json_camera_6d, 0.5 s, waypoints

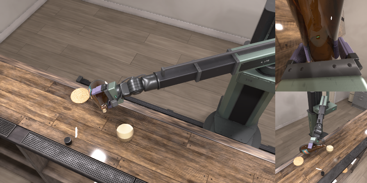R -178 35 1300, -91 32 25, -41 -72 -56, 86. Camera 2129, -1 -61 -79
{"arm": {"position": [-0.178, 0.035, 1.300], "rotation": [0.000, 0.613, -0.790, -0.407, -0.722, -0.560], "gripper": 0.086}}

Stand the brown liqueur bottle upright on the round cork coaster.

{"arm": {"position": [-0.291, 0.021, 1.304], "rotation": [-0.085, 0.276, -0.957, -0.389, -0.894, -0.222], "gripper": 0.077}}
